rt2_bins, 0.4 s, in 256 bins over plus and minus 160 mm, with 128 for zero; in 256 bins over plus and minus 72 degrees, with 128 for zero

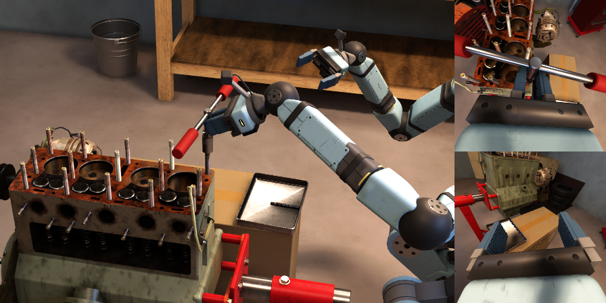R 571 -179 987, 66 75 -7, 72 -61 33, 94. L 743 406 1137, 87 -2 -50, -3 -100 -1, 17. Camera 440 1823 2032, 16 -82 -56, -98 -20 2

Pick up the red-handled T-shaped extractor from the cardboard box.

0 128 128 128 128 128 128 0 130 127 128 128 128 128 255
